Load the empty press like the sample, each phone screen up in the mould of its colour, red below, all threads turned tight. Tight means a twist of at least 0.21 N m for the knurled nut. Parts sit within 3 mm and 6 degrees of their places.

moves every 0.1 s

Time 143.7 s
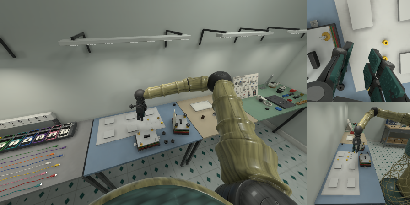C539 R474662402494600503521499598032e590568377

R509504526499520502500e514533497
R514505526500521501500
R518507525500521500500
R520505526499521500500
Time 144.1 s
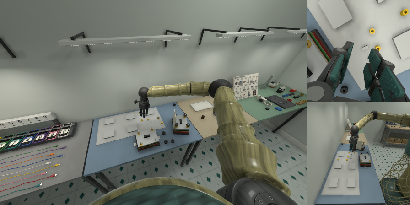C539 R480664414493600503550501586032e595577376

R523507525499521500500
R526508524499521499500
R528508522499520499500
R529508520499519499500
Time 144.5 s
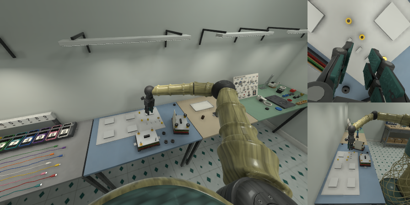C539 R491668425495600503575502566032e600578374

R529508517498518499500
R528509515498517498500e521560486
R527508513499515498500e522599478
R532511514499516497500e520584478
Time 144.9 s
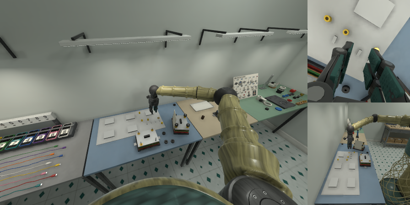C539 R500671431497600501587502549032e605591371

R537510515499517497500e517559481
R532508511499514498500e512533487
R516505505500508499500e506511494
R505501502500504499500e501505498
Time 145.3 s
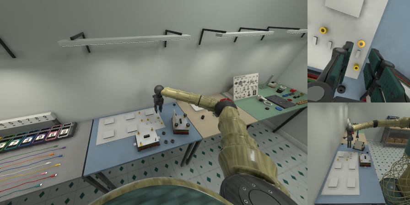C539 R512674435499600500595501531032e610607366

R502500501e501501499
R501500500
hold
hold
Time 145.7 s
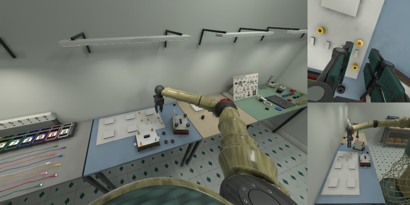C539 R513675436499600500596501530032e610607365

hold
hold
R500506500
R500515500
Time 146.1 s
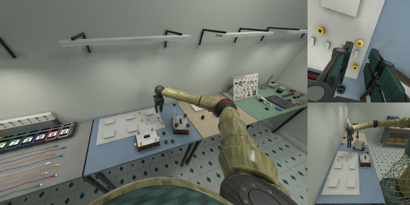C539 R513676436500600500595500530032e610608366

R499522500
R499526500501500500500
R499527499e496514498
R500526499
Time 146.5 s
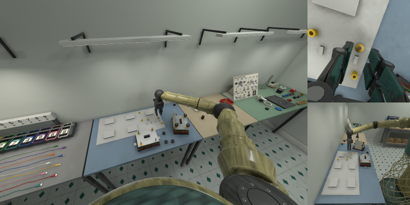C539 R512687436500600500595500530032e609612365

R500520500
R499513500
R499506500
hold
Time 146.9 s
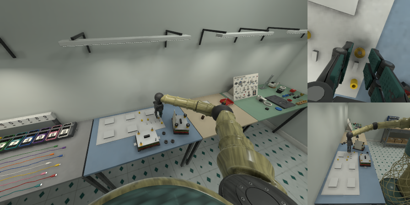C539 R513693436500600500595500530032e608615365

hold
R501507500500501499500
R501513501
R500514501
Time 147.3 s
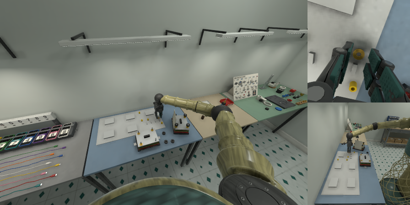C539 R513696436501600500596499529032e607616365

R500511500
R500506499
R500502500
hold
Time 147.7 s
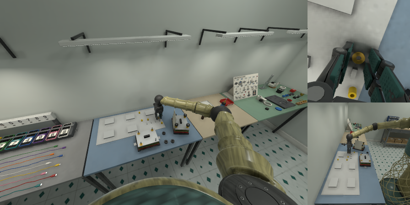C539 R513700436500600500596499529032e606617365

R500500500501500500481
hold
R500500499500500500500
R500501499499500500497
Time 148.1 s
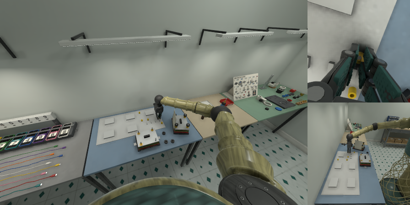C539 R513700437500600501596499529013e607617365

hold
hold
R500501500
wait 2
R500499500
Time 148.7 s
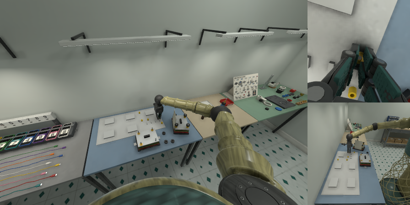C539 R513700436500600500596500529011e607617365

R500497500501500500520
R500496500
hold
hold
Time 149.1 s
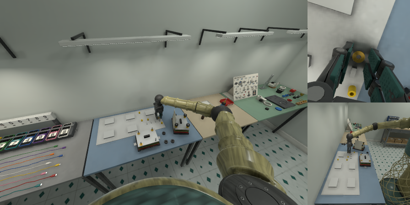C539 R513699436500600501596500529031e607616364

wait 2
R499501499
R499503500500499500500
R500504500
R500504500
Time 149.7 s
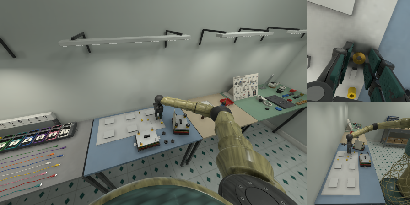C539 R513700436500600501595500530031e607617364

R500503500e499505499
R500499500
hold
hold
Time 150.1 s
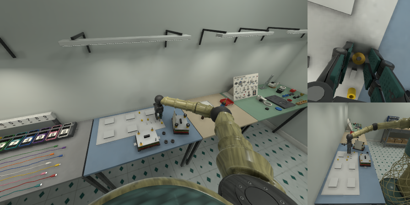C539 R513700436500600501595500530031e607617364

hold
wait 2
R499500500
R499501500499500500481
hold
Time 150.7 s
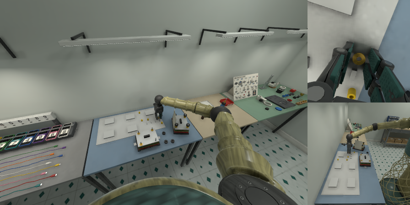C539 R513700437500600500595500530025e606617364

hold
R500500499
hold
hold
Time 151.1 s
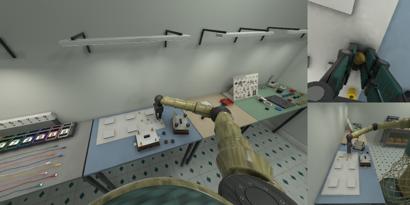C539 R513700436500600500595500530019e606617364

R500500500500500500490
hold
hold
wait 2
R499492498
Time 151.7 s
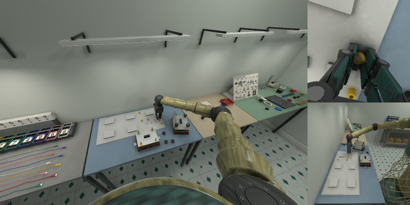C539 R513700436500600500595500530019e606617364

R499483494500499500500
R498477484500496500500
R496476473500492500500
R495476463500488500500
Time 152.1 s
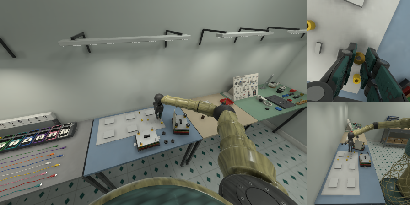C539 R512692430500600501593500536019e611613363

R494475456499486500500
R494474452499486500500
R493474451499485499500e516491493
R493474451499485499500
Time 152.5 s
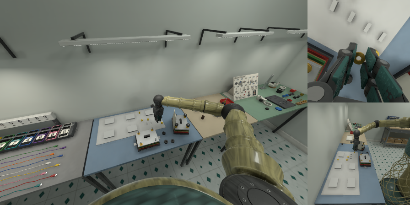C539 R510680409500600501583499555019e619608360

R493476451499485500500
R494480449499485500500
R493485448498484500500e507497496
R493492449498484500500e505502496
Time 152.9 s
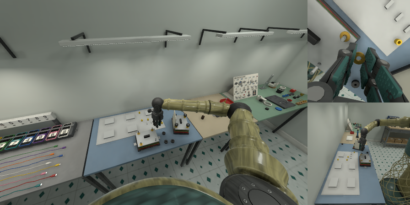C539 R507671387500600501568499573019e624605358

R493500450499485499500e503505497
R494503455499486499500
R495503463499488500500
R496501473499492500500
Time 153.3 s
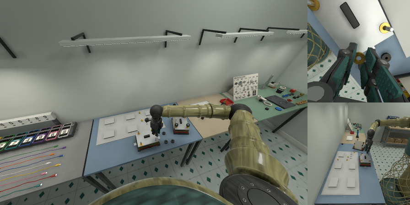C539 R505672368500600501551499586019e625606357

R497501482499495500500
R498501491500497500500
hold
hold
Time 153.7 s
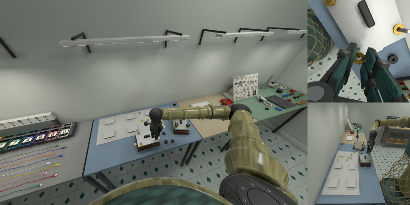C539 R505672363500600500547499588019e625606357

R500499500
hold
hold
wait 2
R500504500
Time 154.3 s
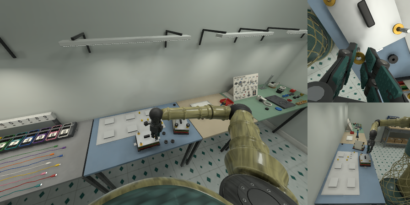C539 R505672363500600500547499588019e625606357

R501509499499500500500
R500512499
R500514500e501509497
R499513500
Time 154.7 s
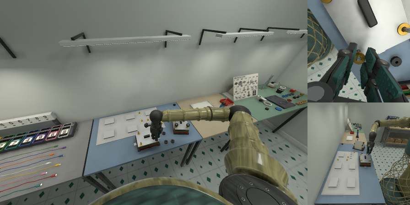C539 R505678363500600499547501588019e625609357

R499511500
R500506500
hold
hold
hold
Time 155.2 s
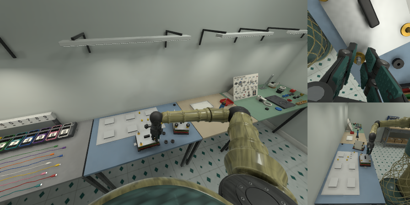C539 R505680363500600499547500588019e625610356

R500500500
R500502500
R500503500
R499502500
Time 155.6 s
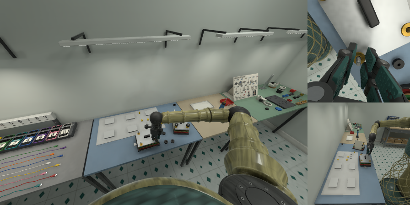C539 R505681363500600499547500588019e625610356

hold
R498500499
hold
R500500499
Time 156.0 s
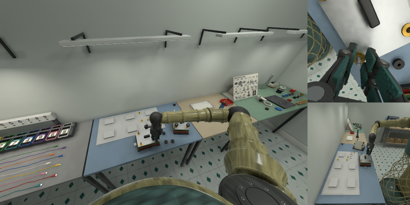C539 R505681363501600500547500588019e624610356

hold
R500501500
R500502500
R500504500
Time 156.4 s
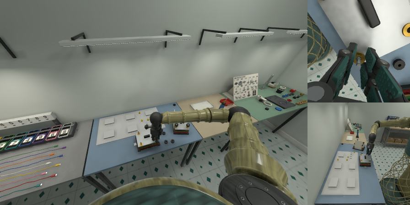C539 R505682363500600500547500588019e625610356

R499505500
R499505500
R500505500
R500505500
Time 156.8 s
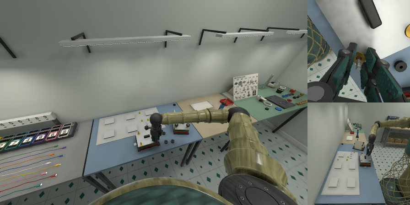C539 R505685363500600499547500588019e624611356

R500504500500500500513
hold
hold
hold
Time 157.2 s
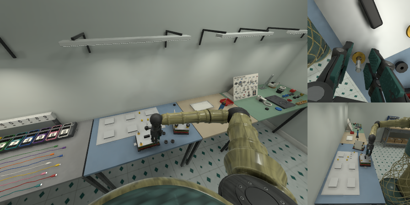C539 R505685363500600499547500588032e624612356

hold
hold
R499492499
R499483500
R498474502500499500500e501493502
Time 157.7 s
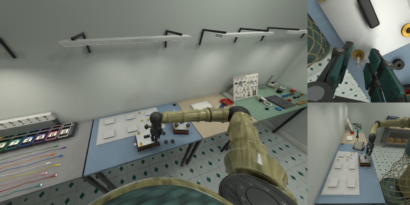C539 R505680363500600500547500588032e625610356

R496471506500497500494
R488476520500493500500
R481485535500488500500
R476493542500485500500e474496517
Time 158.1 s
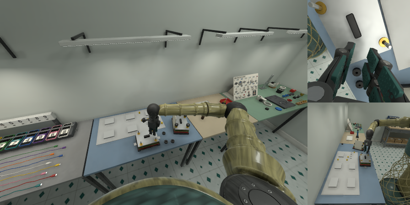C539 R499671374500600500534500594026e620605361

R475497544500484500500e471499517
R476500544501484500500e471500516
R475501544501484500500e471500515
R475507543501484500500e469502514
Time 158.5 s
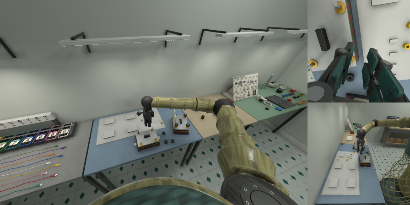C539 R488671394500600499510501599026e607605368

R477515542501485500500e470504512
R478522541501486500500e469507511
R479525539501486500500e468508510
R480525537501487500500e469509508
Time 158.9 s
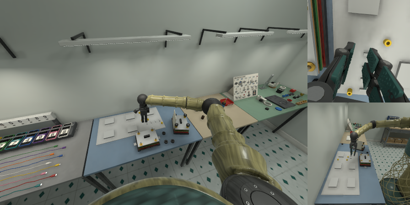C539 R478681412501600499488501599026e593608373

R480524535501488500500e469509507
R483521529501489500500e474508505
R487517523502491501500
R491513517502493501500
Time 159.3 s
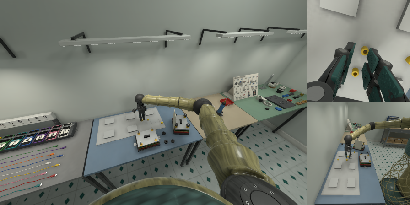C539 R471689424500600500473500596026e581611375

R494509512501496500500
R496505506
R499501501501499500500
R500500499
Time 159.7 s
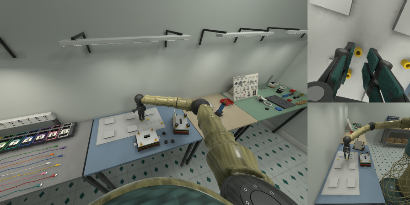C539 R470691426500600500470500595026e577611376

hold
hold
R500500500
hold
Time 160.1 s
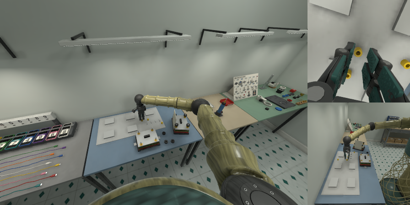C539 R470691426500600500470500595026e578611376

R501500500
hold
hold
hold
R499507499
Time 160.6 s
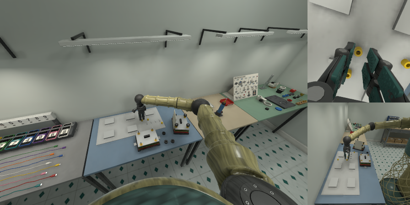C539 R470691426500600500470500595026e578612376

R499515499
R499517499
R499513500
R500507499
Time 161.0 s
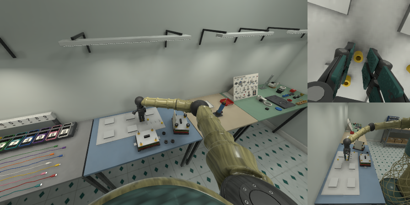C539 R470697426500600500470500595026e576614375

R500502499
hold
R499499500500500500474
hold
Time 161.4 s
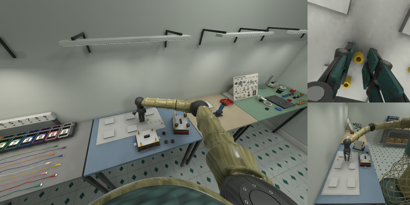C539 R470698426500600500470500595022e576614375

hold
hold
hold
hold
R501492498e504500499
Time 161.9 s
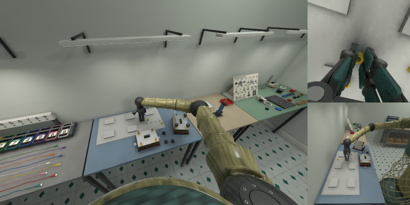C539 R470698426500600500470500595013e576614375

R503483496
R508478488
R514476480
R520474472
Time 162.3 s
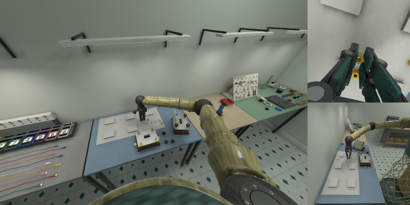C539 R473689421500600501470499595013e583611375

R525473465e537490492
R526473462e538490490
R527473462e537489489
R526474463e534488489
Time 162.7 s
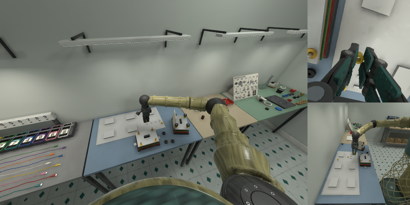C539 R485677405500600501470499595013e600606371

R525476463e533489488
R522482468
R518490473
R513497479
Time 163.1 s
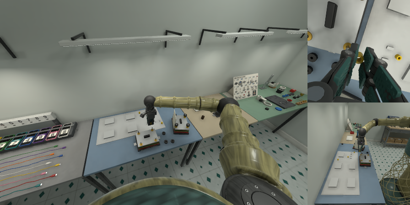C539 R495669391500600501470499595013e612601366

R510501485
R505502492
hold
hold
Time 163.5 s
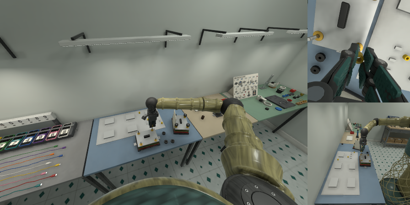C539 R497670387500600500470500595013e615601365

hold
R500504499
R500509499
R500513500e500509498
